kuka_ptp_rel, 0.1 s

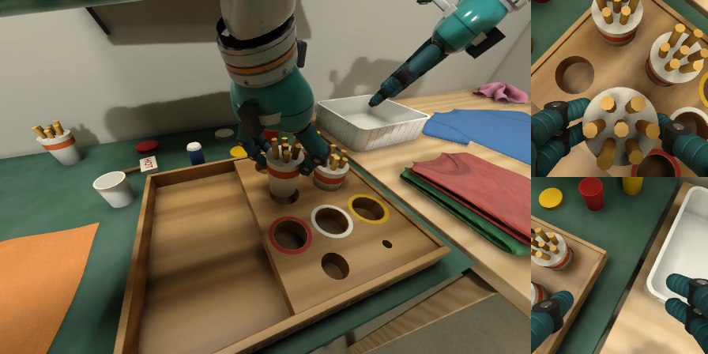R joints 53 99 -60 115 -87 39 -89, 460 -371 167, 46 26 -85, 50 -87 0, 79, tips 0 -49 146, 12 48 147, -12 48 147. L joints 75 18 -68 100 -126 79 -48, 399 -136 107, 26 -32 -91, -78 -62 -1, 49, tips 0 35 145, 12 -31 146, -12 -31 146. Torso joints 485. Base. Head -20 40. Camera 188 -29 271, 72 -26 -64, -34 -94 0

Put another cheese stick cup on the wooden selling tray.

R: GRIP(79.7)
L: PTP_REL {A1 0.01, A2 -0.07, A3 -0.07, A4 -0.14, A5 0.05, A6 0.04, A7 -0.03}
L: GRIP(33.9)
